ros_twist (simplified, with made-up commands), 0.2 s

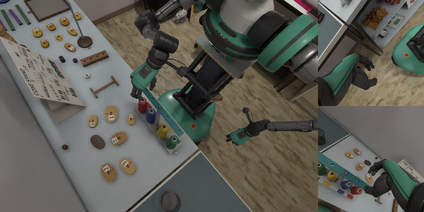R 476 -18 1074, -6 0 -100, 100 3 -6, 41, tips 15 19 124, 24 75 126, 7 75 125, -10 40 66, -21 39 60. L 118 365 716, -33 7 -94, -91 24 33, 30, tips 15 -24 124, 24 -69 125, 7 -69 126, -10 -40 66, -22 -39 59. Base. Camera 681 251 1698, -31 -28 -91, -78 62 7

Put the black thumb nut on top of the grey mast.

right_twist: {linear: {x: 0.000, y: 0.000, z: 0.000}, angular: {x: 0.00, y: 0.00, z: 0.00}}
right_gripper: {position: 0.041}
right_thumb: {thumb_x: 0.000, thumb_y: 0.000, thumb_z: 0.000}
right_index: {index_x: 0.000, index_y: 0.000, index_z: 0.000}
right_middle: {middle_x: 0.000, middle_y: 0.000, middle_z: 0.000}
right_ring: {ring_x: 0.000, ring_y: 0.000, ring_z: 0.000}
right_little: {little_x: 0.000, little_y: 0.000, little_z: 0.000}
left_twist: {linear: {x: 0.000, y: 0.000, z: 0.000}, angular: {x: 0.00, y: 0.00, z: 0.00}}
left_gripper: {position: 0.031}
left_thumb: {thumb_x: 0.000, thumb_y: 0.000, thumb_z: 0.000}
left_index: {index_x: 0.000, index_y: 0.000, index_z: 0.000}
left_middle: {middle_x: 0.000, middle_y: 0.000, middle_z: 0.000}
left_ring: {ring_x: 0.000, ring_y: 0.000, ring_z: 0.000}
left_little: {little_x: 0.000, little_y: 0.000, little_z: 0.000}
cmd_vel: {linear: {x: 0.000, y: -0.209}, angular: {z: 0.00}}
